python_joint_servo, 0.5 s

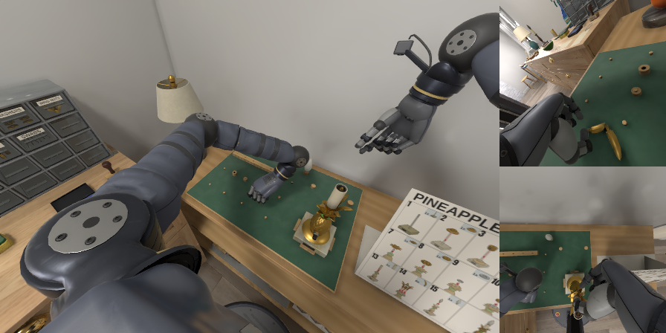R joints 102 7 -80 61 101 -101 91, 549 48 342, -53 44 -72, 63 -36 -69, 11, tips 15 28 124, 15 65 125, 7 44 74, -10 41 66, -21 39 59. L joints 80 37 -105 84 97 -107 -159, 450 270 40, -4 4 -100, 88 -48 -5, 8, tips 17 -30 106, 18 -64 108, 7 -43 74, -10 -40 66, -21 -39 59. Torso joints 658. Base. Camera 113 51 612, 55 44 -71, 63 -78 0
right.servo_j([1.774, 0.122, -1.396, 1.056, 1.770, -1.757, 1.585])
right.gripper.move(0.011)
right.move_thumb(0.015, 0.028, 0.124)
right.move_index(0.015, 0.065, 0.125)
right.move_middle(0.007, 0.044, 0.074)
right.move_ring(-0.010, 0.041, 0.066)
right.move_little(-0.021, 0.039, 0.059)
left.servo_j([1.390, 0.637, -1.825, 1.470, 1.686, -1.861, -2.770])
left.gripper.move(0.008)
left.move_thumb(0.017, -0.030, 0.106)
left.move_index(0.018, -0.064, 0.108)
left.move_middle(0.007, -0.043, 0.074)
left.move_ring(-0.010, -0.040, 0.066)
left.move_little(-0.021, -0.039, 0.059)
torso.move(0.658)
base.move(0.000, 0.000, 0.000)

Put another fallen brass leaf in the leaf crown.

right.servo_j([1.773, 0.122, -1.396, 1.058, 1.770, -1.757, 1.586])
right.gripper.move(0.012)
right.move_middle(0.006, 0.044, 0.074)
right.move_ring(-0.010, 0.041, 0.065)
left.servo_j([1.432, 0.592, -1.930, 1.493, 1.670, -1.828, -2.824])
left.gripper.move(0.009)
left.move_thumb(0.017, -0.030, 0.107)
